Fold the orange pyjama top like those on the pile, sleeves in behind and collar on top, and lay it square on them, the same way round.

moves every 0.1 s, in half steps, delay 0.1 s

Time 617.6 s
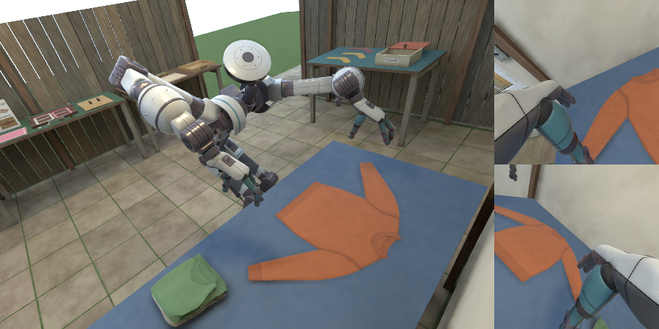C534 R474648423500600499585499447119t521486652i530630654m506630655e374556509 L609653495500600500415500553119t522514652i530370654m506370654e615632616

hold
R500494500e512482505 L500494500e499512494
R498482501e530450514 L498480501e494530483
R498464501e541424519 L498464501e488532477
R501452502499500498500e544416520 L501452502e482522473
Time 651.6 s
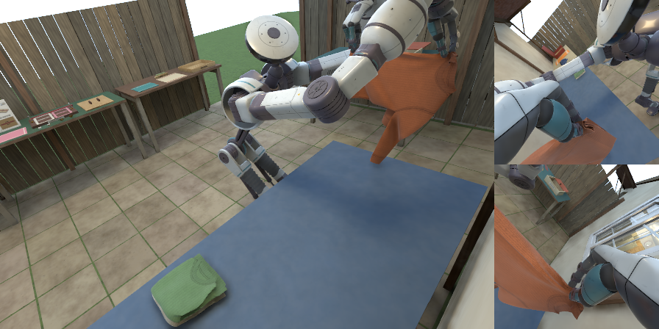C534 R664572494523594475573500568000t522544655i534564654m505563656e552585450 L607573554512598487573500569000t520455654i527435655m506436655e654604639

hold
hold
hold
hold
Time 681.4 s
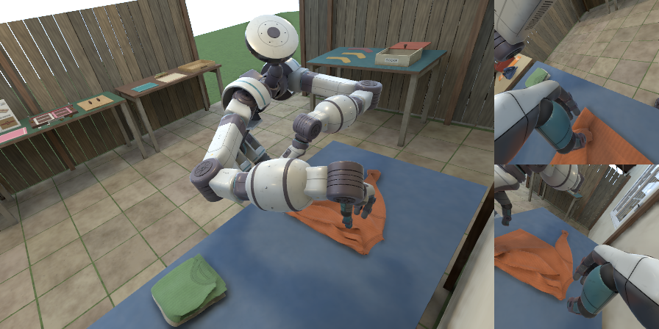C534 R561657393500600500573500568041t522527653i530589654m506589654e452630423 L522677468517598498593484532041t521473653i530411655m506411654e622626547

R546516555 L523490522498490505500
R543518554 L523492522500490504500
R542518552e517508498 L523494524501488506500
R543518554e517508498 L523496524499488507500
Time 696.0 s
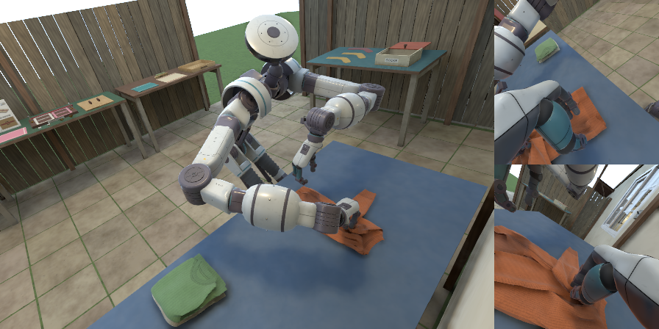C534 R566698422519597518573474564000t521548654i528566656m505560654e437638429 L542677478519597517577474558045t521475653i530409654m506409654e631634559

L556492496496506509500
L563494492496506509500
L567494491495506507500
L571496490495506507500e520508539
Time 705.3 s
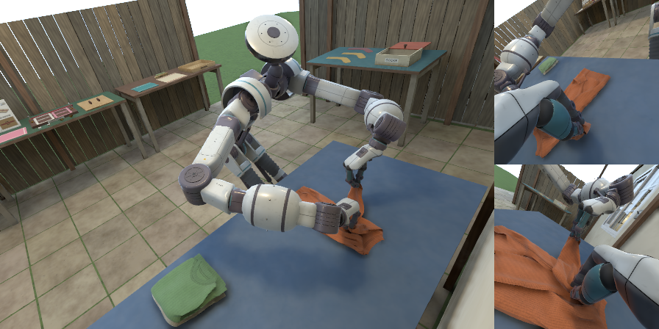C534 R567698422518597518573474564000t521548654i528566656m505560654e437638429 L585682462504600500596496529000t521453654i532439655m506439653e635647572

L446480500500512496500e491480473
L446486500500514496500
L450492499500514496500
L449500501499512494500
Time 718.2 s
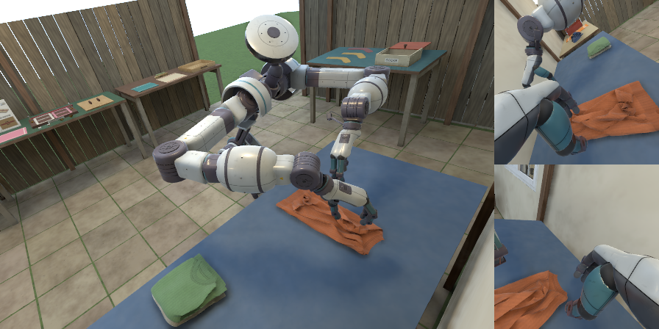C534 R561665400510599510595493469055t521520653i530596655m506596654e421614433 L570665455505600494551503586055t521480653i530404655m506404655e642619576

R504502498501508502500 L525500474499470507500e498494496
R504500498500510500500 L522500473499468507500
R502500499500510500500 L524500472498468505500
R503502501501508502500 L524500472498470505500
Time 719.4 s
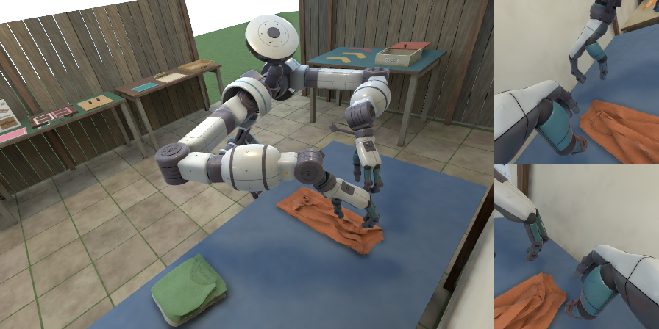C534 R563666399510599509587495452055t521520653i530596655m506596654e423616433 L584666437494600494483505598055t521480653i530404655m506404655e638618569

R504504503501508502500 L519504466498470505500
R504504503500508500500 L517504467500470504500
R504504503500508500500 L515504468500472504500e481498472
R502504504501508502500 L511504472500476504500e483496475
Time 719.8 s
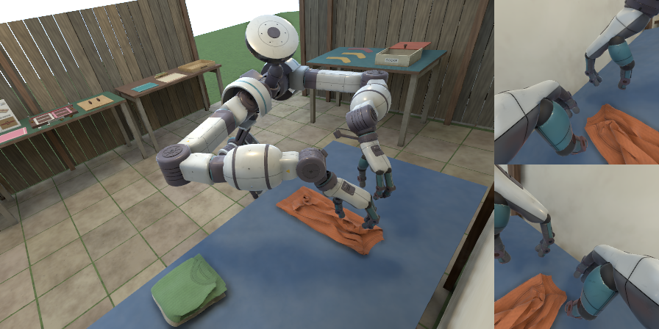C534 R564667400510599509584496446055t521520653i530596655m506596654e423617432 L588666430491599492461504592055t521480653i530404655m506404655e635620563

R504502503 L509504478499480503500
R504502503500504500500 L505504484498486501500
L505502488498492501500
L502500495500496500500
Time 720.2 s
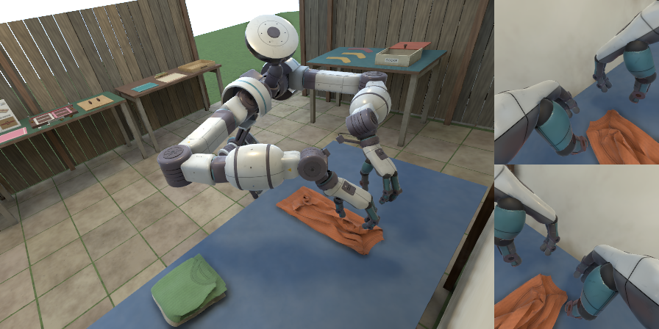C534 R564667400510599509582497443055t521520653i530596655m506596654e424618432 L590667425490599490449503586055t521480653i530404655m506404655e632620558

hold
L500500500
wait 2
R503502501 L503500501
L504500503 B499499500
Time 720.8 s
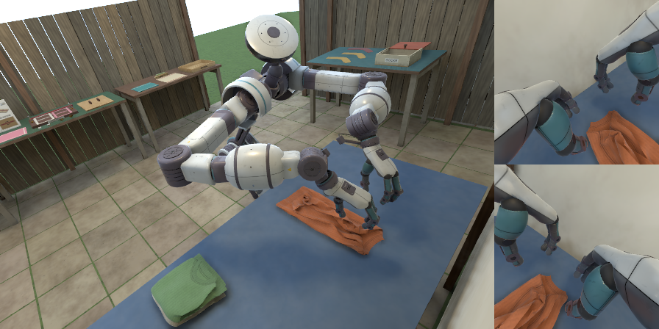C534 R564667400510599509582497443055t521520653i530596655m506596654e424618432 L590667424490599490448503585055t521480653i530404655m506404655e631620558

R507500501 L505500502 B498499499
R508498503 L508500503 B498498499
R511500503 L511500503500498500500 B498497498
R513500504 L513500504 B497497498
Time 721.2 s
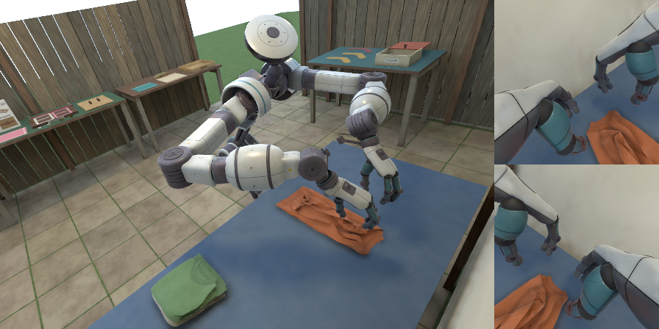C534 R565667401510599509582497443055t521520653i530596655m506596654e424619431 L590667425490599490448503585055t521480653i530404655m506404655e631620558

R517502503502498499500 L515500503 B496497498
R519500506 L519500506 B495496498
R522498507 L520500508500498500500 B495495497
R523500506498498501500 L522500507 B495495497
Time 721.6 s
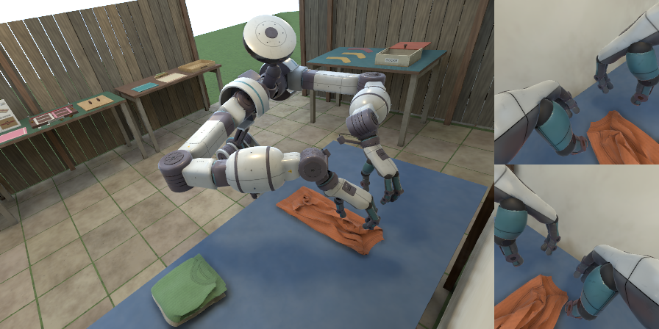C534 R565667401511599510582497443055t521520653i530596655m506596654e424623430 L591667425490599490448503585055t521480653i530404655m506404655e630620559

R525502505 L524500508 B494494496
R529500508e525518492 L530500510500498500500e513494516 B493494496
R530498510500498500500 L528498511 B493494496
R532498510 L528496511 B493493496
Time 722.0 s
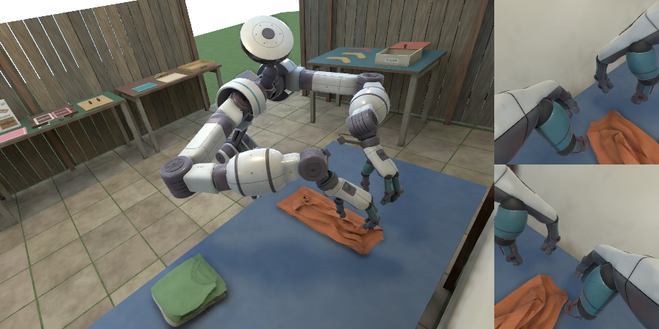C534 R565668400510599509582497443055t521520653i530596655m506596654e424628428 L591668425490599491448503585055t521480653i530404655m506404655e628620559

R535500511500498500500 L532500510500498500500 B492492495
R536502509500498500500 L537502510 B491492495
R536502509500498500500 L536502513500498500500 B491492495
R540500513500498500500 L537500515500498500500 B491491495
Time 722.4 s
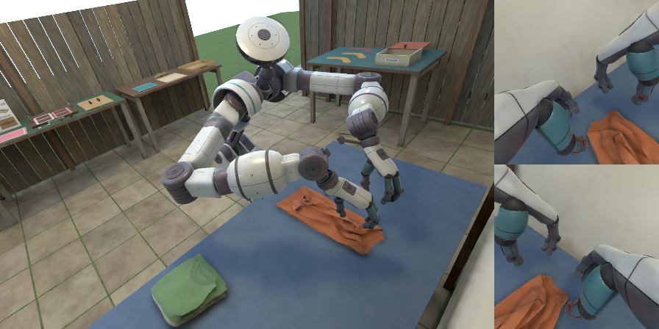C534 R565667400510599510582497443055t521520653i530596655m506596654e425633426 L591667424490599490448503585055t521480653i530404655m506404655e626620560

R543498514500498500500 L541500515500498500500e514496522 B490491494
R544502511500498500500 L543500514500496500500e514494522 B490491494
R544500511500498500500 L541498515e514498522 B489490494
R548500514500496500500 L543500514500498500500e514498522 B489490494
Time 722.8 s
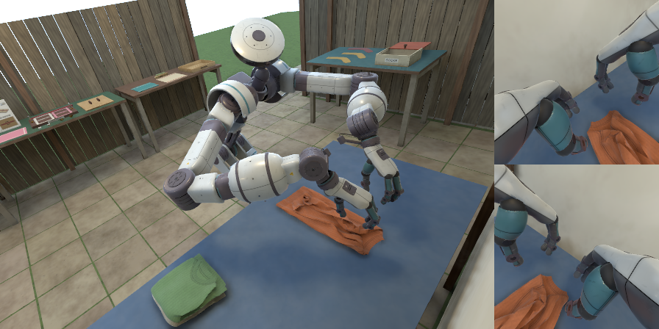C534 R565667401510599510582497443055t521520653i530596655m506596654e426639424 L591667425490599490448503585055t521480653i530404655m506404655e622620562

R548500514 L546500515500498500500 B489490494
R549500513497498499500 L547500517500496500500 B489489493
R550500515497498499500 L549500517 B488489493
R551500517500496500500 L547500517500498500500 B488489493
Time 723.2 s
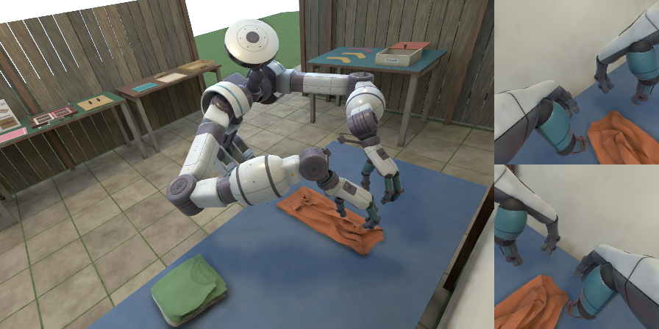C534 R565667400510599510582497443055t521520653i530596655m506596654e427644422 L591667425490599490447503585055t521480653i530404655m506404655e618620563

R551500517 L549500517500498500500 B488489493
R555500515500498500500 L552500518500496500500 B487488493
R555500515500496500500 L551500517e512494523 B487488493
R552500514 L551500517500496500500 B487488493
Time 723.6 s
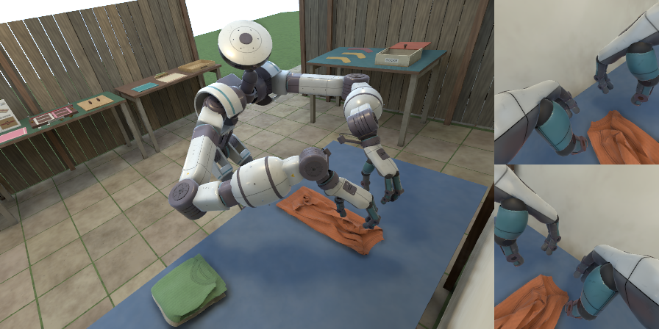C534 R565667401510599510582497443055t521520653i530596655m506596654e428648421 L591667425490599490448503585055t521480653i530404655m506404655e614621564

R553500516497498499500 L549498517 B487488493
R556500517497498499500 L553502520500496500500 B487488493
R556498517500496500500 L555500519 B487488493
R556500517500496500500 L552500518500498500500 B487488492
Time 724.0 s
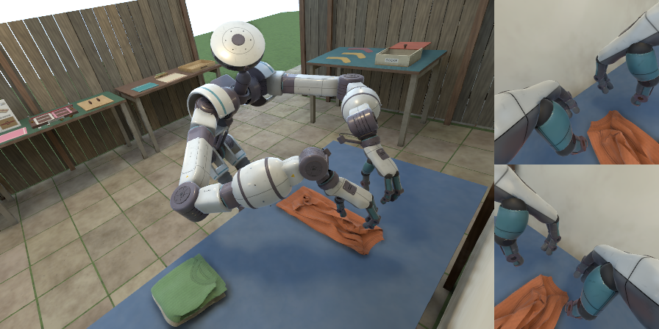C534 R565667401510599509582497443055t521520653i530596655m506596654e429651421 L591667425490599490447503585055t521480653i530404655m506404655e608621566

R556500517 L552500518500496500500e512496528 B487488492
R555500515500498500500 L551498517e511494526 B487488492
R555500515500496500500 L554498517500496500500e510496524 B487488493
R556500517 L552500518e510500524 B487488493
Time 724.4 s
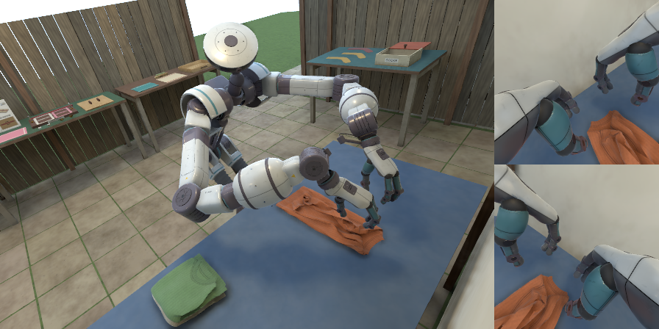C534 R565667401510599510582498443055t521520653i530596655m506596654e430652421 L591667425490599490448503585055t521480653i530404655m506404655e602621567

R554500517499498498500 L552502518500498500500e510500524 B487488493
R553500516499498498500 L552500518500496500500 B487488493
R552498514499496498500 L549498517 B488489493
R551500517e547494505 L547500517499498498500 B488489493
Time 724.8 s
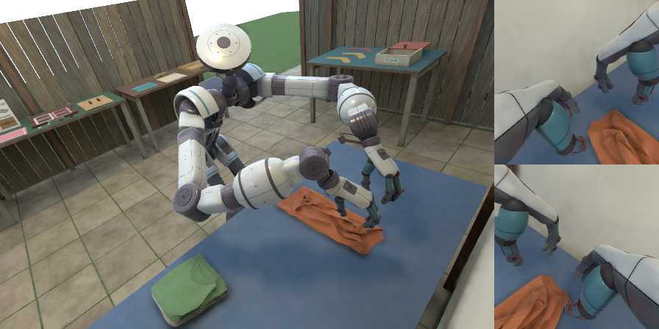C534 R565667401510599510582497443055t521520653i530596655m506596654e430653422 L591667425490599491447503585055t521480653i530404655m506404655e596621568

R552500514498498501500 L551502517499496498500 B488489493
R550500515498498501500 L549500517 B488489493
R548500514499496498500 L545498518500498500500 B488489493
R547500512 L544500516500498500500 B489490494
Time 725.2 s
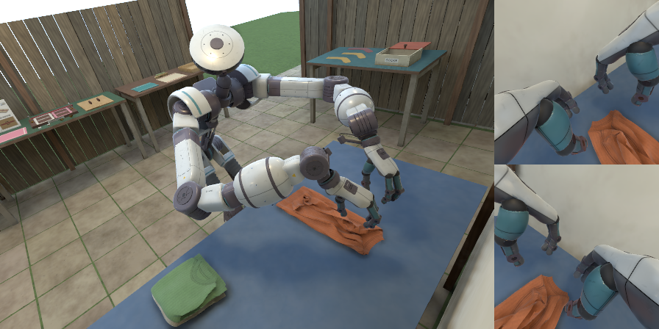C534 R566667401510599510582498443055t521520653i530596655m506596654e431652423 L591667425490599490447503585055t521480653i530404655m506404655e591621568

R545500513500498500500 L544502516500496500500e506498517 B489490494
R548500514500498500500 L544502516e506496517 B490490494
R545500513 L541500515500498500500e505496511 B490490494
R540500513499498498500 L539498511500498500500 B490491494
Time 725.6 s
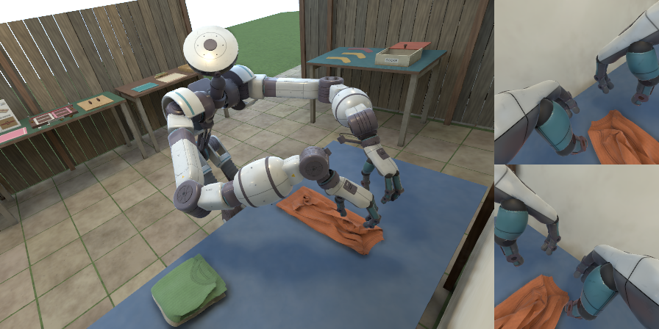C534 R566667401510599510582497443055t521520653i530596655m506596654e430651425 L591667426490599490447503585055t521480653i530404655m506404655e585621569

R539500510 L538500512 B490491495
R537500510500498500500 L536500513500498500500 B491492495
R537500510498498501500 L536500513 B492492495
R535500511498498501500 L533502512500498500500 B492493495
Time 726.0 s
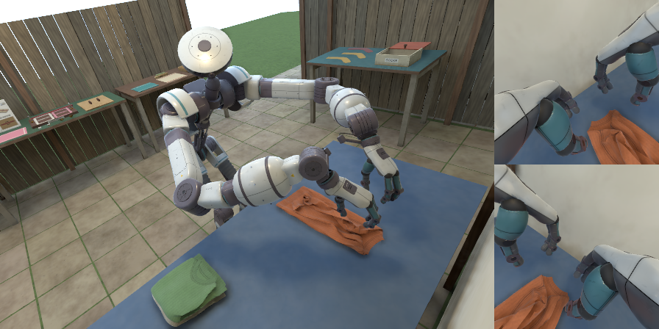C534 R565667401510599510582497443055t521520653i530596655m506596654e430651427 L591667426490599490447503585055t521480653i530404655m506404655e580621568

R531500509500498500500 L530502510 B492493496
R530500510 L528500511500498500500 B493493496
R527498509499498498500 L528498511 B494494496
R526500507 L524500508500498500500e503494505 B494495497
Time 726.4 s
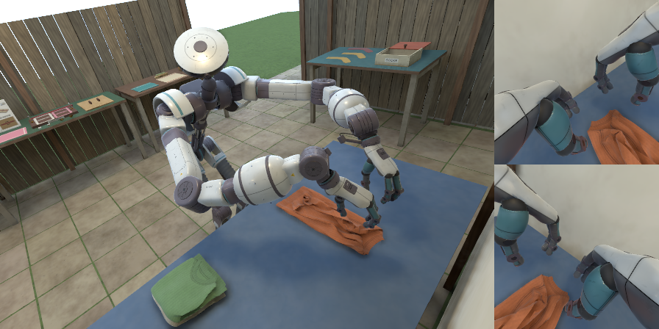C534 R565667401510599510582498443055t521520653i530596655m506596654e431649429 L591667426490599491448503585055t521480653i530404655m506404655e576622568

R524502503 L522502507e503492505 B494495497
R522502509 L522500507499498498500 B495495497
R517500507500498500500 L517500507 B496496497
R515500503 L513500504 B496496498
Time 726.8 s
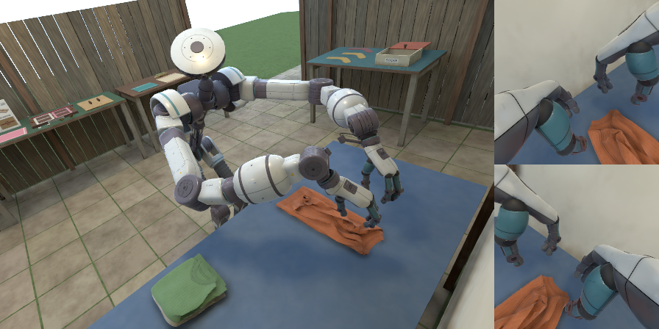C534 R566667402510599510582497443055t521520653i530596655m506596654e430649431 L591667426490599490447503585055t521480653i530404655m506404655e573621568

R515500503 L513500504 B496497498
R513500504 L511500503 B497498499
R508498503 L508500503 B498498499
R505500502 L505500502500498500500
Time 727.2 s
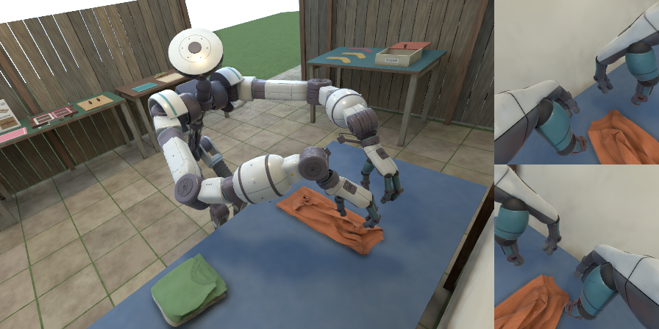C534 R565667402510599510582497444055t521520653i530596655m506596654e431648432 L591667426490599490448503585055t521480653i530404655m506404655e571621568

R502502499 L504500500
Re498494496 L502500499
hold
R500498500
